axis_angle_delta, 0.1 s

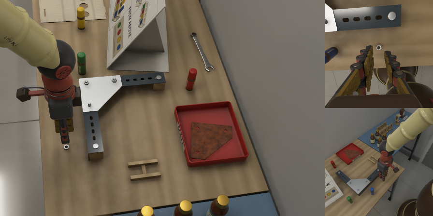R 363 321 79, 0 1 -100, 37 -93 -1, 23. Camera 634 -288 1079, -4 60 -80, 97 20 11

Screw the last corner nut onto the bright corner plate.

position: 0.1 0.2 -3.1; rotation: -0.04 0.00 1.00 14.0
